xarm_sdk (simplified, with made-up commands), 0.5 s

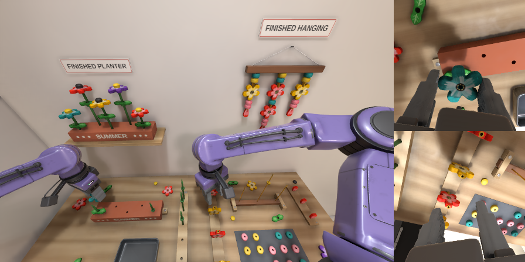R 344 -128 189, -13 -11 -99, 37 -93 5, 42. L 473 306 140, 0 0 -100, -54 -84 0, 51. Base. Camera 135 -19 643, 78 -18 -60, -22 -97 0
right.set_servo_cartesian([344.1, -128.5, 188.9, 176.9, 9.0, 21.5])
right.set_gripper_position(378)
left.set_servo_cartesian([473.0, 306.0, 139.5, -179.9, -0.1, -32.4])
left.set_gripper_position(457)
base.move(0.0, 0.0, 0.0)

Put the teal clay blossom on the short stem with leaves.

right.set_servo_cartesian([396.2, -219.3, 151.7, 175.0, 13.3, 46.5])
left.set_servo_cartesian([473.0, 306.3, 139.4, -179.9, -0.1, -32.4])
left.set_gripper_position(367)
